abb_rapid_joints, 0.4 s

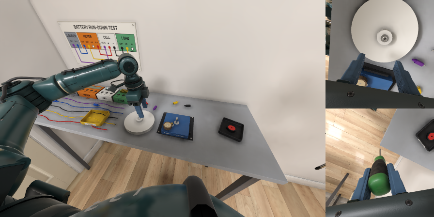R joints 146 72 -109 112 -61 115 -85, 324 -348 1096, -1 0 -100, 78 63 -1, 29. L joints 84 51 -76 107 92 -93 -27, 452 201 911, 3 -12 -99, 99 13 2, 55. Torso joints 305. Base. Camera 111 21 1242, 74 19 -65, 25 -97 0
T_ROB_R: MoveAbsJ [145.5,72.4,-109.1,112.0,-60.7,115.3,-85.5], vmax, fine, tool0;
T_ROB_R: g_MoveTo 28.9;
T_ROB_L: MoveAbsJ [84.2,50.9,-75.6,106.5,91.8,-93.5,-27.4], vmax, fine, tool0;
T_ROB_L: g_MoveTo 55.1;
Set_torso [304.7];
Set_base [0.0,0.0,0.0];

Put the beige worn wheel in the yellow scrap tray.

T_ROB_R: MoveAbsJ [145.5,72.4,-109.2,112.1,-60.7,115.3,-85.5], vmax, fine, tool0;
T_ROB_R: g_MoveTo 0.0;
T_ROB_L: MoveAbsJ [78.4,48.8,-71.8,115.8,90.1,-74.4,-7.6], vmax, fine, tool0;
T_ROB_L: g_MoveTo 59.6;
Set_torso [305.8];
Set_base [-0.1,0.0,0.0];
